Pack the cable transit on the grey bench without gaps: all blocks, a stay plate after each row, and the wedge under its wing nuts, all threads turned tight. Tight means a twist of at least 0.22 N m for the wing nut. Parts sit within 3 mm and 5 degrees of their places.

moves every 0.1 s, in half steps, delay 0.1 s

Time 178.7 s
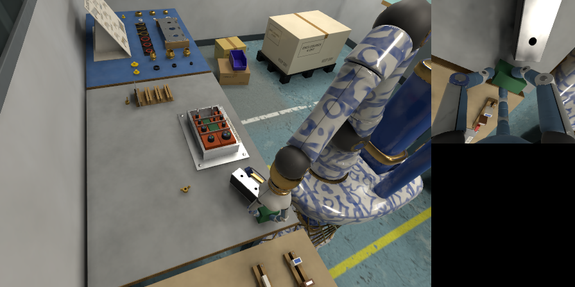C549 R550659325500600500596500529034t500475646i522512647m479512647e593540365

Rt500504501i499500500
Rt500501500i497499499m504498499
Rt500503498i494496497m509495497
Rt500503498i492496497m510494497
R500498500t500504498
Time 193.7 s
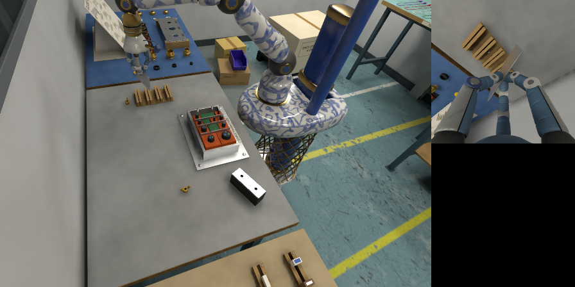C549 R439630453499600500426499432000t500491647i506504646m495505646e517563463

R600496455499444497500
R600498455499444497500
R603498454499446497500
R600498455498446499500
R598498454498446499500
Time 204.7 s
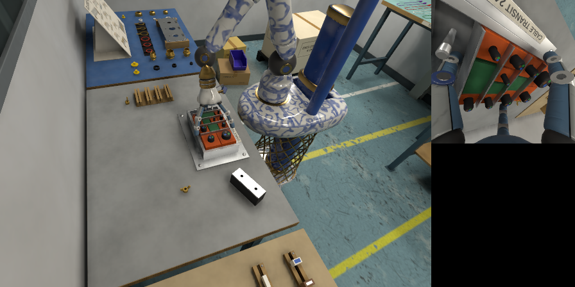C549 R509658412514591462531459414142t500418646i571541647m429541647e548543464

R496480507
R498464504
R500450500
R500440500
R498436499
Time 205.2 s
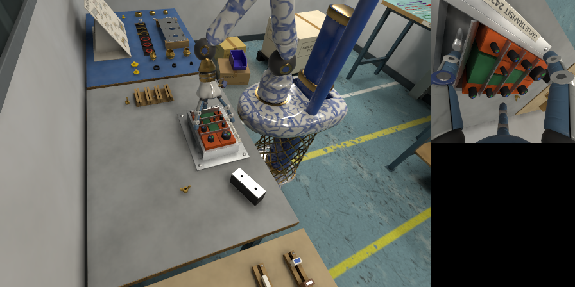C549 R508651414514591462531459414142t500418646i571541647m429541647e553541465

R499438502502500501500t500504500i498499500m502499500
R496462511511500504500t500510500i493496500m507496500
R492488523521500507500t500513500i490494500m510494500
R489502528527500508500t500511500i490494499m510494499
R488502530528498511500t500508500i491495499m509495499
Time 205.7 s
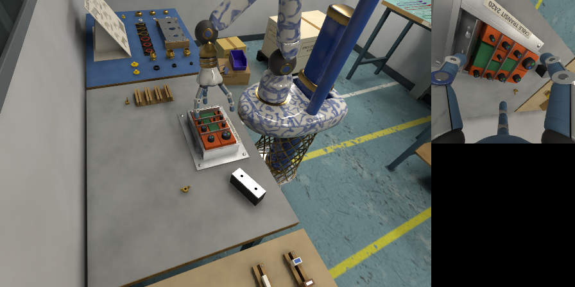C549 R507639416511595469532467411132t500427646i564537647m436537647e562538466

R490502531528498511500t500506500i490494500m510494500
R491502529528500511500t500505500i489494500m511494500
R491502525526500510500t500505500i489494500m511494500
R493502521521500507500t500506500i490494500m510494500
R495502513511500504500t500507500i489494500m511494500
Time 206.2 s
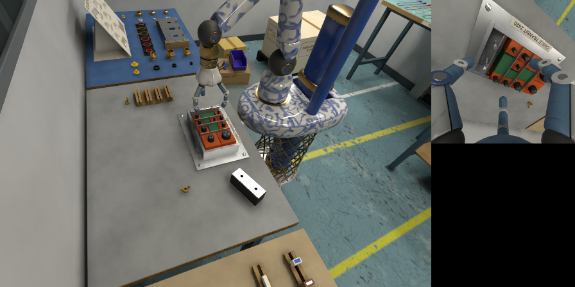C549 R504640425502600494534494406101t500437647i549529646m451529646e563538465

Rt500508500i489494500m511494500
R500500500502500501500t500509500i490494500m510494500
Rt500509500i496497500m504497500
R500498500t500509500i496497500m504497500
Rt500511500
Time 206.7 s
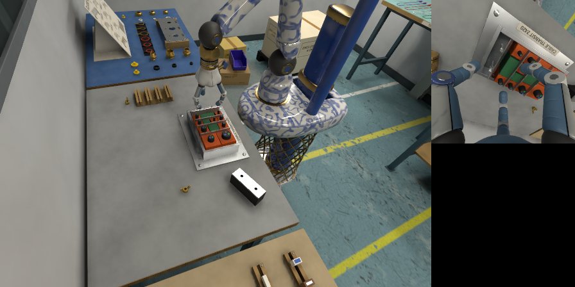C549 R503641427500600500534500406073t500449647i536521647m465521647e563538464

Rt500501500i497498500m503498500
Rt500505499i491495498m509495498
Rt500503500i499500500m501500500
Rt500505500
R502502501498500499500t500500501i502501501m498501501
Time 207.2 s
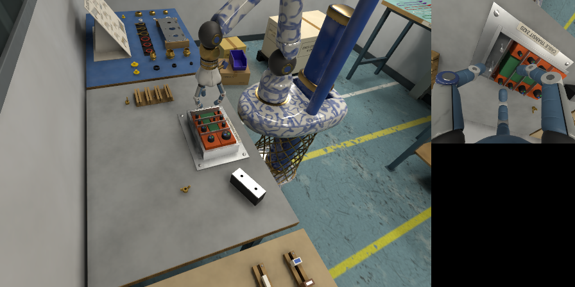C549 R503640427500600500534500406059t500457646i530517646m470517646e563538464

R501508503485500494500t500502500i502501500m498501500
R500514504474500490500
R497516505468500487500
R498516504467500486500
R498516504468500487500
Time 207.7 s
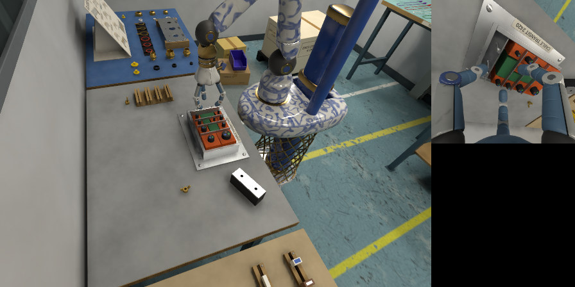C549 R504643427506599484533483407060t500461646i533519646m468519646e562539466

R498516504474500490500
R499524502484500496500
R501530498
R503522495
R503510490
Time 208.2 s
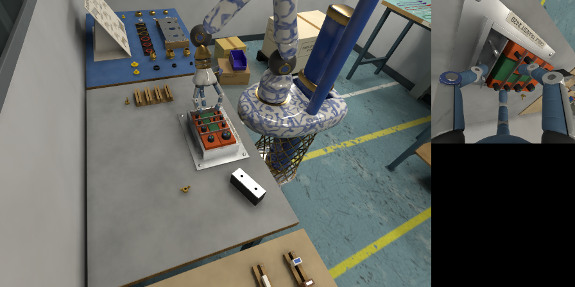C549 R504649426513593465532463413060t500462646i533519646m467519646e555540468

R505502487
R506500485
R506500485
R505500487
R504498489
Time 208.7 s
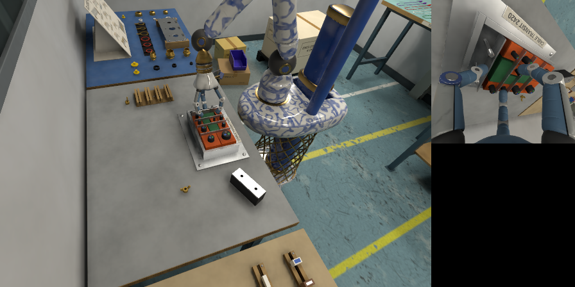C549 R505650424513593466532463413060t500462646i533519646m467519646e554540467

R503498490
R502500492
R503500495
hold
hold
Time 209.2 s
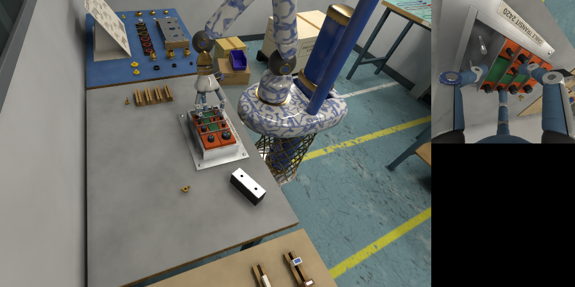C549 R505650421513593466532463413060t500462646i533519646m467519646e555540466

R500500500
hold
hold
R501500498
R502500496
hold
